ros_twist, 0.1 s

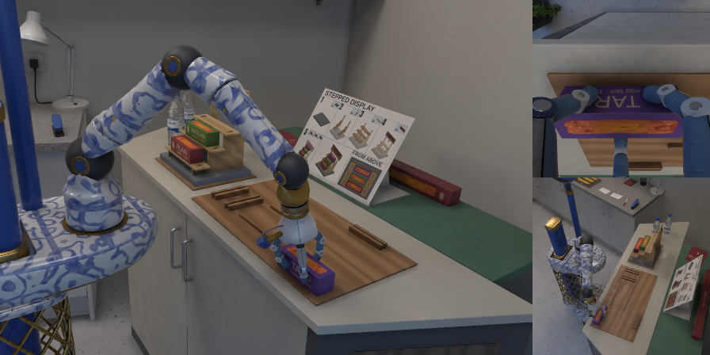R 400 -419 41, 21 0 -98, 49 87 11, 63, tips 0 -39 146, 33 18 146, -36 20 147. Base. Camera -245 -1164 675, 53 75 -39, 83 -56 6

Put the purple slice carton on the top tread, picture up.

twist: {linear: {x: -0.001, y: 0.000, z: 0.081}, angular: {x: 0.00, y: 0.00, z: 0.00}}
gripper: {position: 0.047}
thumb: {thumb_x: 0.000, thumb_y: 0.000, thumb_z: 0.000}
index: {index_x: 0.000, index_y: 0.000, index_z: 0.000}
middle: {middle_x: 0.000, middle_y: 0.000, middle_z: 0.000}
cmd_vel: {linear: {x: 0.000, y: 0.000}, angular: {z: 0.00}}
